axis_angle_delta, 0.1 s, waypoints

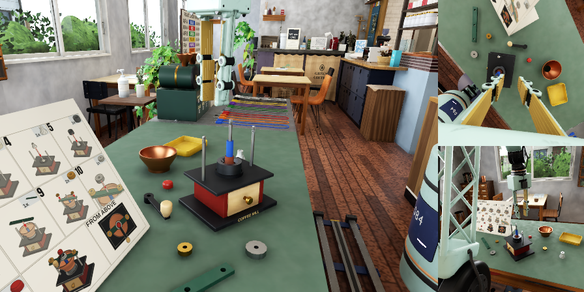R 636 12 267, 2 -1 -100, 74 -67 3, 43. Camera 503 674 380, 17 -93 -34, -98 -19 2

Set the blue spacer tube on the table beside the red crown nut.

position: -2.9 2.1 1.8; rotation: 0.48 0.85 0.23 1.3; gripper: 3.8
